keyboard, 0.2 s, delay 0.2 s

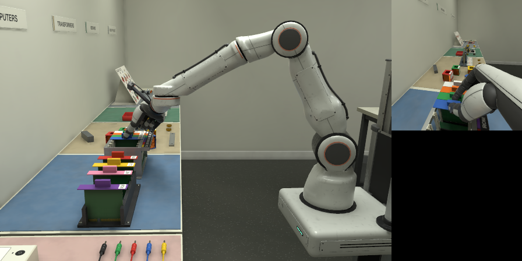R -253 352 1273, -60 79 14, 7 -12 99, 0, tips 22 50 177, 23 79 179, 9 64 89, -14 61 80, -31 59 72. Camera 492, 0 26 97, 100 -2 0

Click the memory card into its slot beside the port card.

> r24 s9 z3 index -1 2 0
